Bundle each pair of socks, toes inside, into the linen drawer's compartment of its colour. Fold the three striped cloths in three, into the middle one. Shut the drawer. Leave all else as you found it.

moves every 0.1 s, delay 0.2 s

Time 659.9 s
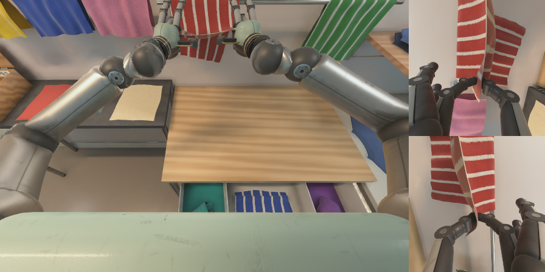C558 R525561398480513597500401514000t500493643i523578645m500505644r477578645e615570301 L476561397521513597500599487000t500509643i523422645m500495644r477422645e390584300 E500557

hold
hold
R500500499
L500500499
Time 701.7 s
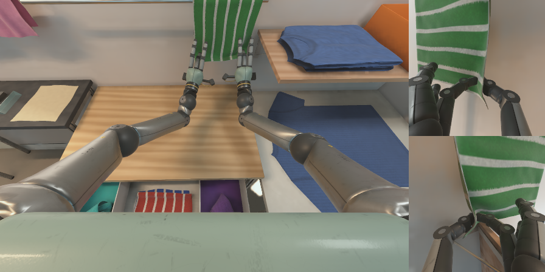C558 R542600430495456590500410456000t500492642i523578645m500504642r477587641e577603304 L494601427524459588499591542000t500509643i523422645m500496643r477422645e437599309 E500557

hold
R497498495499500500500 L497498495499500500500
R494497491498499500500 L494497492
R489495486498499499500 L488495487498500500500
R486493482497499499500 L484493483496499500500
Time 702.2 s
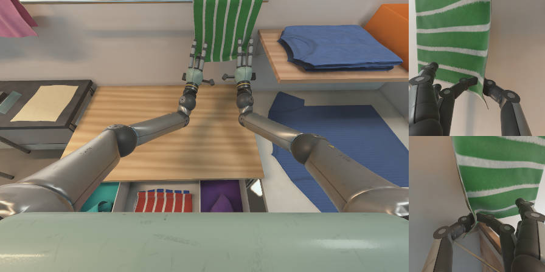C558 R541600428495458590501409458000t500492642i523578645m500504642r477587641e580603303 L493601426524460588499591541000t500509643i523422645m500496643r477422645e433599309 E500557

R484491479495498499500 L481490481495499499500
R485488478495498499500 L483488480495500499500
R487487478494498500500 L486486481494500500500
R487486479493498500500e519491497 L486485481493499500500
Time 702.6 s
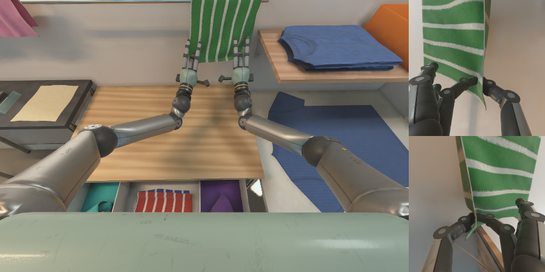C558 R535596420493463593500407463000t500492642i523578645m500504642r477587641e588602301 L486597419523466591500594535000t500509643i523422645m500496643r477422645e416597307 E500557

R488482480492498499500 L487482482492499500500
R489479481491498499500 L488479482492499500500e471482496
R491477482491498499500 L489476483492499500500
R492475482491498499500m500467477 L491475484491500499500
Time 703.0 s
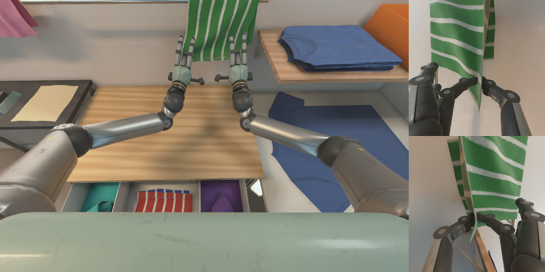C558 R530591413490473596501404473000t500492642i523578645m500504642r477587641e595599299 L481591412522476594499597525000t500509643i523422645m500496643r477422645e405593305 E500557

R494475484490497499500 L493475486491500499500
R496474485490497500500 L495475486491500500500
R497475486491498500500m500467476 L497475487491500500500e483480498
R497474487491497500500e515481501 L498474487491500500500
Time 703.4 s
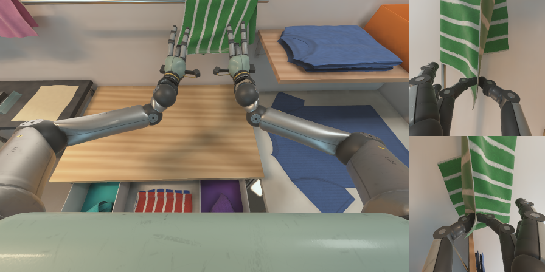C558 R527580405486490598500401490000t500492642i523578645m500504643r477587641e605592298 L477580405521490597500599510000t500509643i523422645m500496643r477422645e392583302 E500557

R498473487490497500500 L498473488490500500500
R498471487490497500500 L498472489490500500500
R498473488491497500500 L498474490491500500500
R500475491492498499500 L497473492492500500500
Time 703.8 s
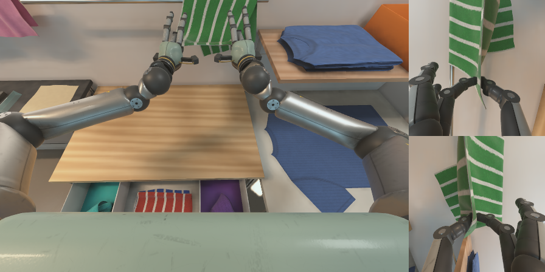C558 R525569400482504598501400504000t500492642i523578645m500504643r477587641e611584298 L477569400521504598500600496000t500509643i523422645m500496643r477422645e386575301 E500557

R500482493493498499500 L499481493493500500500e501497503
R500489496 L498489496496500500500e502497503
R500496498498499500500 L500495498498500500500
hold
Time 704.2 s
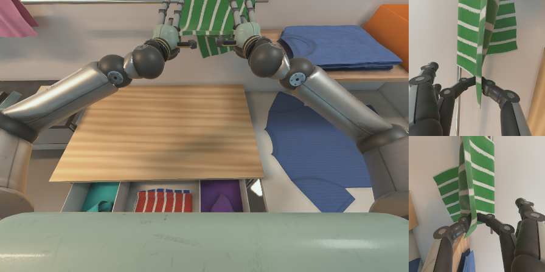C558 R525561398480512597500401513000t500492642i523578645m500504643r477587641e611584299 L476561398521512597500599487000t500508643i523422645m500496644r477422645e385573301 E500557

R500499498499500500500
hold
hold
R500500499
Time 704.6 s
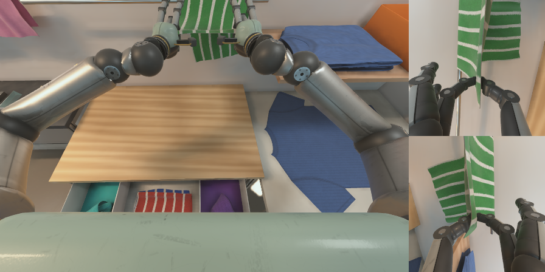C558 R525560397480514597500401514000t500492642i523578645m500504643r477587641e610584299 L476561397521513597500599486000t500508643i523422645m500496644r477422645e386573302 E500557

hold
R500500499
R500500499 L501500499
R500500499
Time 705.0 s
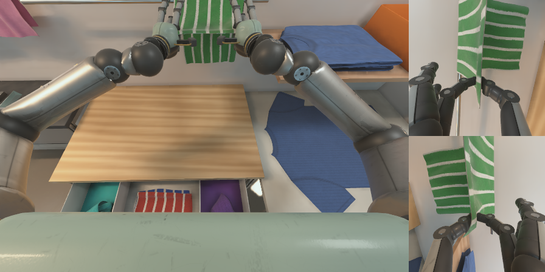C558 R525561397480514597500401514000t500492642i523578645m500504643r477587641e610584299 L476561397521513597500599486000t500508643i523422645m500496644r477422645e386573302 E500557

hold
hold
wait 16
B498501500
B493503500
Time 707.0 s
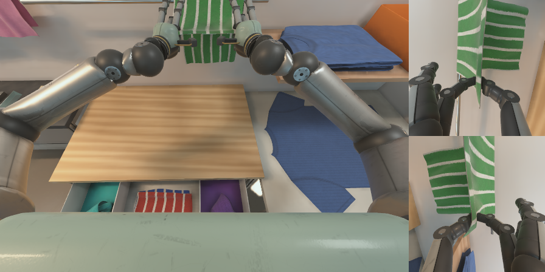C558 R525561397480514597500401514000t500492642i523578645m500504643r477587641e610584299 L476561397521513597500599486000t500508643i523422645m500496644r477422645e386573302 E500557

B485507500
B477511501
B469515501
B462518501
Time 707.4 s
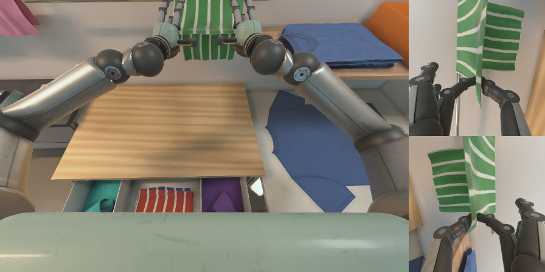C558 R525561397479514597500401514000t500492642i523578645m500504643r477587641e609584298 L476561397521513597500599486000t500508643i523422645m500496644r477422645e385573300 E500557

R499499498 B456521501
B451523501
B446525501
B443527501
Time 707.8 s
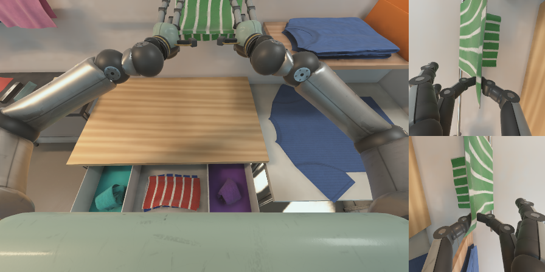C558 R525561397479514597500401514000t500492642i523578645m500504643r477587641e610584298 L476561397521513597500599486000t500508643i523422645m500496644r477422645e386573301 E500557

B439529501
B439529501
B436530502
B438529502
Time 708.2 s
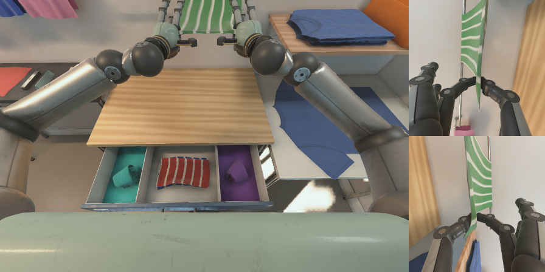C558 R525561397480514597500401514000t500492642i523578645m500504643r477587641e610584298 L476561397521513597500599486000t500508643i523422645m500496644r477422645e386573301 E500557

B438529501
B441528501
B445526501
R501500501 B448525501
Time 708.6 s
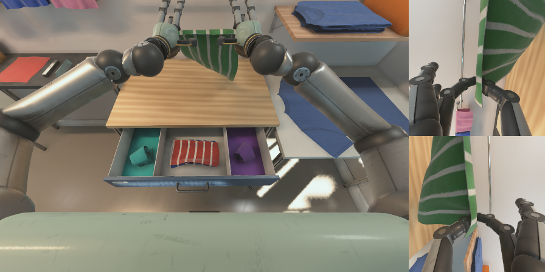C558 R525561398480514597500401514000t500492642i523578645m500504643r477587641e612584302 L476561398521513597500599486000t500508643i523422645m500496644r477422645e387573305 E500557

B454522501
B460519501
B468515501
B474512501
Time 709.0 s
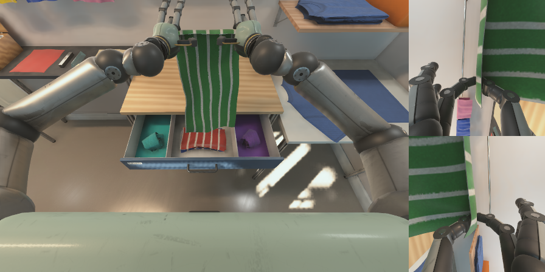C557 R525561398480514597500401514000t500492642i523578645m500504643r477587641e610584300 L476561398521513597501599487000t500508643i523422645m500496644r477422645e387574303 E500557

B481509500
B489505500
hold
hold
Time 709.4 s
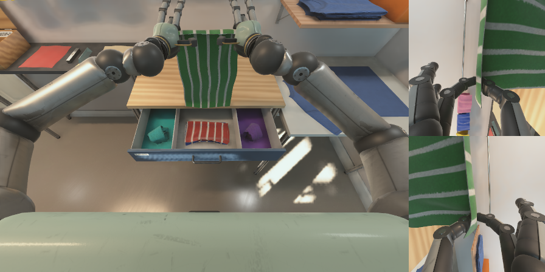C557 R525561398480514597500401514000t500492642i523578645m500504643r477587641e610584300 L476561398521513597500599486000t500508643i523422645m500496644r477422645e387574303 E500557

hold
hold
hold
hold
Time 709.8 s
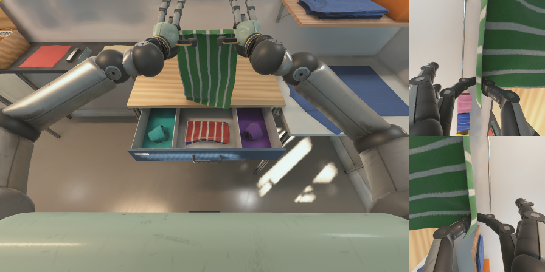C558 R525561397479514597500401514000t500492642i523578645m500504643r477587641e610584298 L476562397521513597500599486000t500508643i523422645m500496644r477422645e386573301 E500557

hold
hold
hold
hold
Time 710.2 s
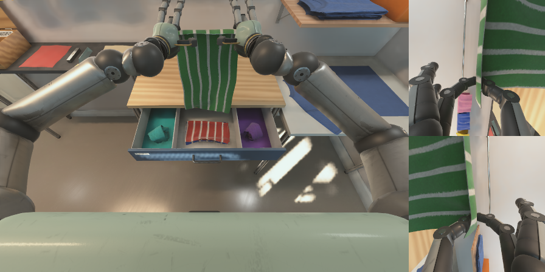C558 R525561397480514597500401514000t500492642i523578645m500504643r477587641e610584299 L476561397521513597500599486000t500508643i523422645m500496644r477422645e386573302 E500557

hold
hold
hold
hold
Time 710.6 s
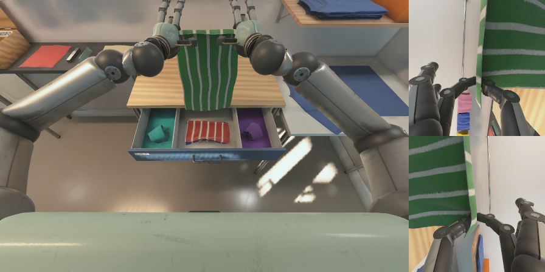C558 R525561397480514597500401514000t500492642i523578645m500504643r477587641e610584299 L476561397521513597500599486000t500508643i523422645m500496644r477422645e386573302 E500557

hold
hold
hold
hold
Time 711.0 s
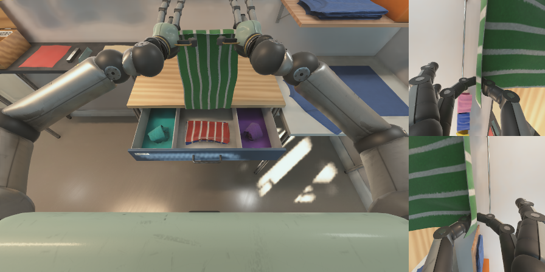C558 R525561397480514597500401514000t500492642i523578645m500504643r477587641e610584299 L476561397521513597500599486000t500508643i523422645m500496644r477422645e386573302 E500557

hold
hold
hold
hold
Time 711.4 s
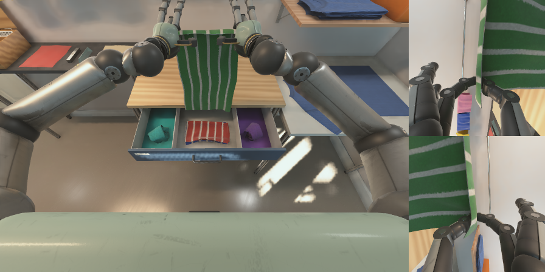C558 R525561397480514597500401514000t500492642i523578645m500504643r477587641e610584299 L476561397521513597500599486000t500508643i523422645m500496644r477422645e386573302 E500557

hold
hold
hold
hold
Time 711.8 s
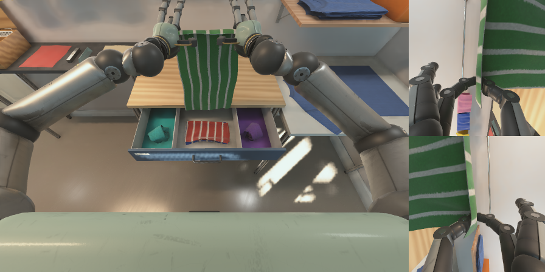C558 R525561397480514597500401514000t500492642i523578645m500504643r477587641e610584299 L476561397521513597500599486000t500508643i523422645m500496644r477422645e386573302 E500557

hold
hold
hold
hold
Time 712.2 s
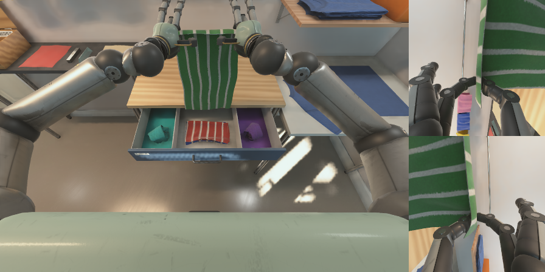C558 R525561397480514597500401514000t500492642i523578645m500504643r477587641e610584299 L476561397521513597500599486000t500508643i523422645m500496644r477422645e386573302 E500557

hold
hold
hold
hold
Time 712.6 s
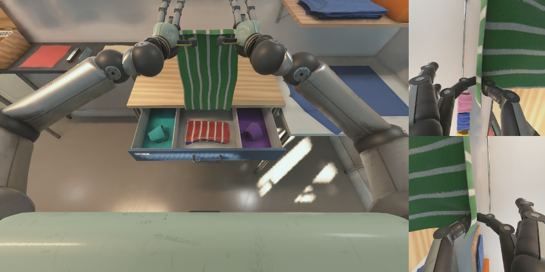C558 R525561397480514597500401514000t500492642i523578645m500504643r477587641e610584299 L476561397521513597500599486000t500508643i523422645m500496644r477422645e386573302 E500557

hold
hold
hold
hold
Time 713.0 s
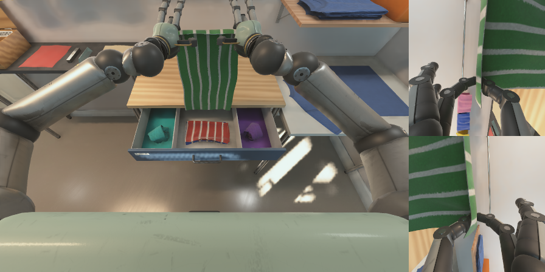C558 R525561397480514597500401514000t500492642i523578645m500504643r477587641e610584299 L476561397521513597500599486000t500508643i523422645m500496644r477422645e386573302 E500557

hold
hold
hold
R500500499 L500500499
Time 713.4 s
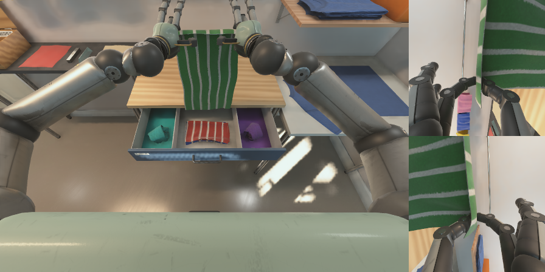C558 R525561397480514597500401514000t500492642i523578645m500504643r477587641e610584299 L476561397521513597500599486000t500508643i523422645m500496644r477422645e386573302 E500557

R501504499 L501504499
R502509499 L502508499
R501512499 L501511499499500500500
R500514499499500500500 L500512499498500500500
R500514499498500500500 L500514499498500500500
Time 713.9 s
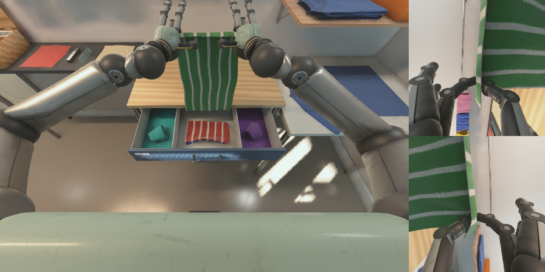C558 R526565398479514597500401514000t500492642i523578645m500504643r477587641e611585298 L476565398521514597500599486000t500508643i523422645m500496644r477422645e386574301 E500557

R500514499 L500514499498500500500
R500514499498500500500 L500513499
R500514499 L500513499499500500500
R500513499498500500500 L500513499498500500500
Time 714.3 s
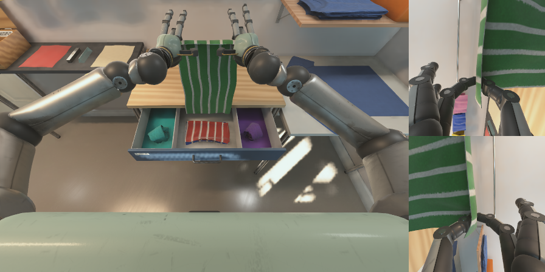C558 R526571398480517596500401517000t500492642i523578645m500504643r477587641e611586296 L477571398521517596500599483000t500508643i523422645m500496644r477422645e386576301 E500557

R500514499498500500500 L500514500498500500500e500501500
R500514499 L500514499498500500500
R500514500498500500500e501501499 L499514499498500500500
R500513499498500500500 L500513498498500500500
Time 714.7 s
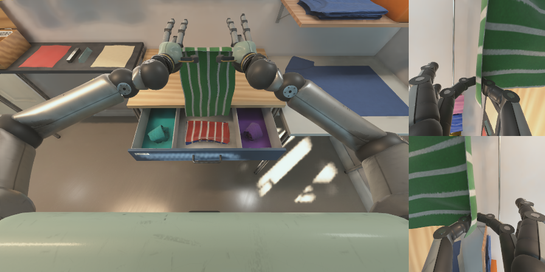C558 R526577398479519596500402519000t500492642i523578645m500504643r477587641e612588295 L477577398521519596500598481000t500508643i523422645m500496644r477422645e386577300 E500557

R500513497498500500500 L500513497498500500500t500476485
R500512493498500500500 L500512493498500500500
R500510489498500500500 L500510489498500500500
R500509486497500500500 L500508486498500500500
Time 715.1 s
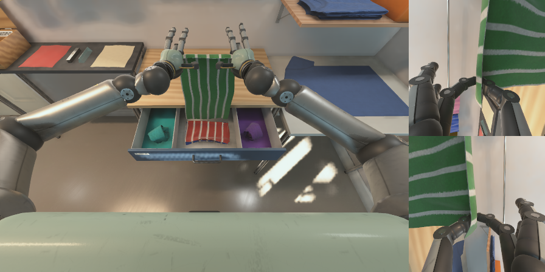C558 R526584397479522595500403523000t500492642i523578645m500504643r477587641e612589294 L477584397521523595500597477000t500508642i523422645m500496644r477422645e385579299 E500557

R500509486497500500500 L499508486498500500500
R500509487498500500500 L499509487497500500500
R500509487498500500500 L500510487497500500500
R500511485497500500500 L501511485497500500500
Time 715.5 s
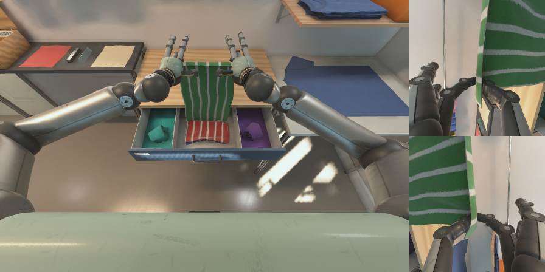C558 R526588392479526594500404526000t500492642i523578645m500504643r477587641e614590291 L476588392521526594500596474000t500508642i523422645m500496644r477422645e384581297 E500557

R500513482497500500500 L501513482497500500500e496502495
R500514480497500500500 L500513481497500500500e496501495
R500514481496500500500 L499513481497500500500
R500513482496500500500 L500515481496500500500
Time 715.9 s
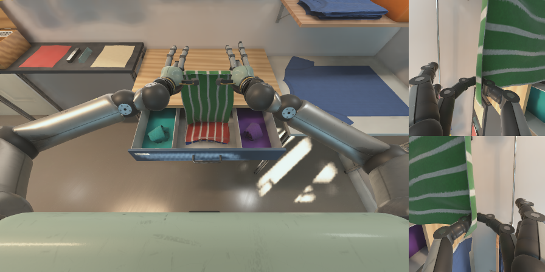C558 R526594385479530593500405531000t500492642i523578645m500504643r477587641e616592288 L477594385521530593500595469000t500508642i523422645m500496644r477422645e382582295 E500557

R499514482497500500500e504501494 L500514481496500500500
R500514482497500500500e505500494 L500513481497500500500
R500514481496500500500e504502493 L500514481497500500500
R500514481496500500500 L500514481496500500500
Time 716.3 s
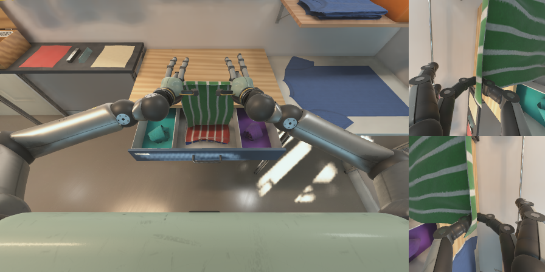C558 R526601377479535591500406535000t500492642i523578645m500504643r477587641e618592284 L477600377521535591500593464000t500508642i523422645m500495644r477422645e380583292 E500557

R499514481496500500500 L500514481496500500500
R500514482497500500500 L500514482497500500500
R500515481497500500500 L500515482497500500500
R500514481497500500500 L500514481497500500500
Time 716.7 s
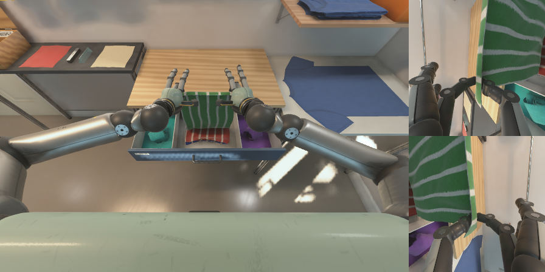C558 R526607370479540589500409541000t500492642i523578645m500504643r477587641e620594281 L477607369521540589500591459000t500508642i523422645m500495644r477422645e379585289 E500557

R499514481496500500500 L500514480496500500500
R500514481496500500500 L500514481496500500500
R500513483497500500500 L500513482497500500500e499497501
R500508489 L500507489e500495504
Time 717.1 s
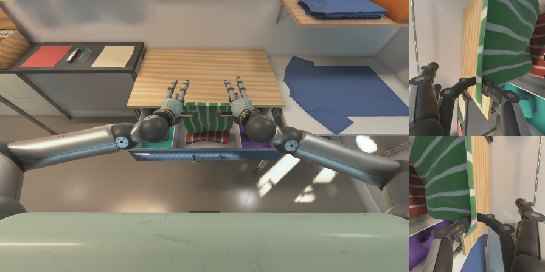C558 R526614362479545587500411546000t500492642i523578645m500504643r477587641e621594278 L477613362521545587500589454000t500508642i523422645m500495644r477422645e378586287 E500557

L500501497500499500500e500499501
R500500499 Le501502500
L500500499
hold
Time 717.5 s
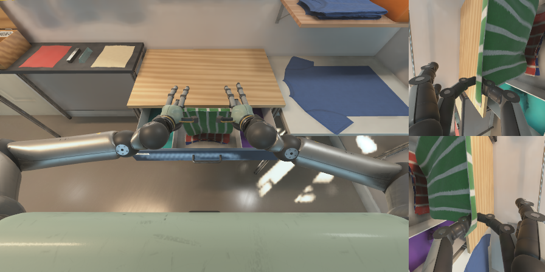C558 R526616359479546586500412547000t500492642i523578645m500504643r477587641e622594277 L476615359521546586500588453000t500508642i523422645m500495644r477422645e377584288 E500557

hold
hold
R499500498
hold
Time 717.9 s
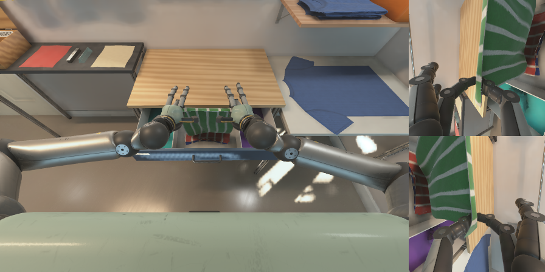C558 R526616359479546586500412547000t500492642i523578645m500504643r477587641e622594277 L477615359521546586500588453000t500508642i523422645m500495644r477422645e378584288 E500557

hold
hold
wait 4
R499496503501500500500 L500497502501500500500
R499492507502500500500 L500493507502500500500
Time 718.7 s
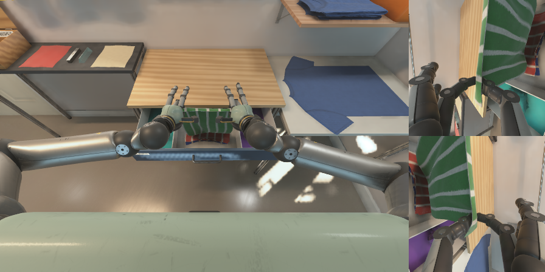C558 R526616359479546586500412547000t500492642i523578645m500504643r477587641e622594278 L477615359521546586500588453000t500508642i523422645m500495644r477422645e378584288 E500557

R500489511503500500500e498497506 L500489511503500500500
R500486514503500500500 L500486514503500500500
R500485515503500500500 L500485516503500500500
R500485516504500500500 L500485516504500500500e503498505
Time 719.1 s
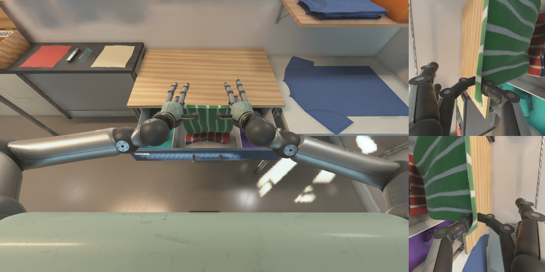C558 R525613363479543588500410544000t500492642i523578645m500504643r477587641e621594279 L477612363521544588500589455000t500508642i523422645m500495644r477422645e378584288 E500557

R500485516504500500500 L500485516504500500500e503495507
R500484516504500500500 L500484516504500500500e503496506
R500484516504500500500 L500485516503500500500e503498505
R500485515503500500500 L500485516504500500500e504498506
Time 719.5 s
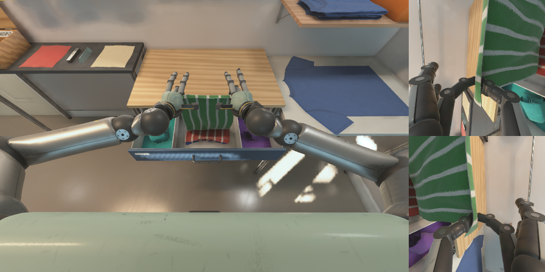C558 R525606371479538590500408539000t500492642i523578645m500504643r477587641e619593282 L477605371520539590500592461000t500508642i523422645m500495644r477422645e379584290 E500557

R500485516503500500500 L500484516504500500500e505497507
R500485516504500500500 L500485516504500500500
R500484516504500500500 L500484516504500500500
R500484515504500500500 L500485515503500500500
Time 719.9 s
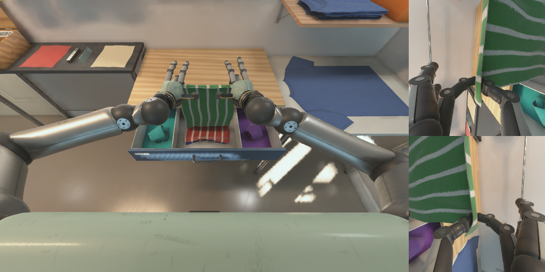C558 R525599378479534592500406535000t500492642i523578645m500504643r477587641e617592286 L477599379520534592500594465000t500508642i523422645m500495644r477422645e381582293 E500557

R500487512503500500500 L500487512503500500500
R500491508503500500500 L500491508503500500500
L500495503
hold
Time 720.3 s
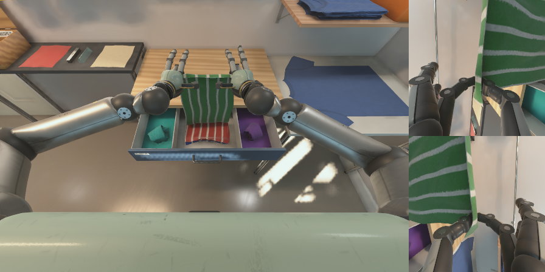C558 R525593385479529593500405530000t500492642i523578645m500504643r477587641e616592288 L477593385520530593500595470000t500507642i523422645m500495644r477422645e382581295 E500557

hold
hold
R500499499
hold
